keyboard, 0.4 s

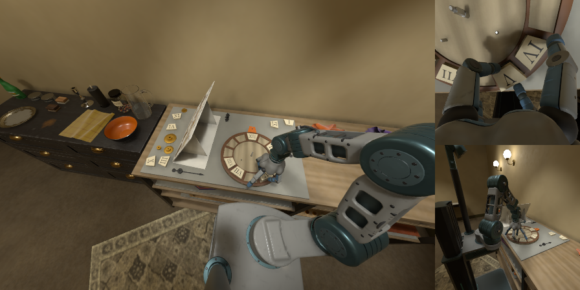R 239 675 299, -1 100 0, 55 0 -83, 45, tips 0 -32 157, 102 0 154, 0 32 157, -105 0 152. Base. Head 10 55. Camera 1557, 0 82 57, 100 0 0

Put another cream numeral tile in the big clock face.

> f12 e1 x15
